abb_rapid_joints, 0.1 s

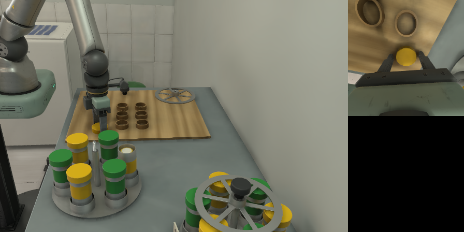R joints 15 30 -25 125 24 30 -80, 364 -244 874, 0 0 -100, 36 -93 0, 70. Torso joints 529. Base. Camera 469 -1188 1414, 14 87 -47, 99 -13 5
MoveAbsJ [15.3,29.6,-25.0,125.4,24.4,29.7,-79.9], vmax, fine, tool0;
g_MoveTo 69.9;
Set_torso [529.2];
Set_base [0.0,0.0,0.0];

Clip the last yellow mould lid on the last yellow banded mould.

g_MoveTo 30.0;
